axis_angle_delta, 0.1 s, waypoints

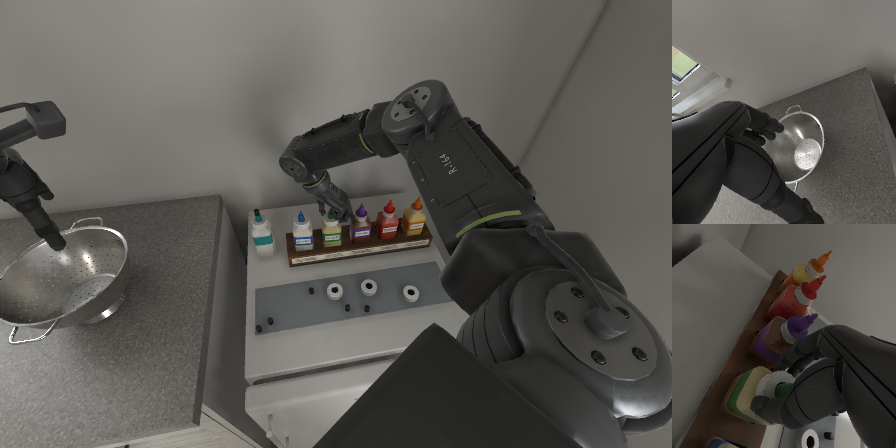R 527 -410 135, 12 12 -99, -66 -73 -17, 31, tips 23 18 104, 20 60 105, 5 63 105, -8 36 47, -18 35 43. L 510 31 448, 0 0 -100, -100 0 0, 81, tips 13 10 103, 18 -89 104, 3 -90 105, -11 -90 102, -24 -88 86. Base. Head -42 47. Camera 115 -56 691, 51 -45 -73, -67 -75 0

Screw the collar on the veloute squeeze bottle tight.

right position: -0.1 0.1 0.6; rotation: -0.11 0.09 0.99 15.0; gripper: 4.0; thumb: -0.1 -0.6 0.0; index: 0.0 0.7 0.0; middle: 0.0 0.6 0.0; ring: 0.0 -0.1 0.1; little: 0.0 0.0 0.0
left position: 0.0 0.0 0.0; rotation: -0.79 -0.61 0.02 0.1
base: 0.0 0.0 0.0
head: 0.1 -0.1
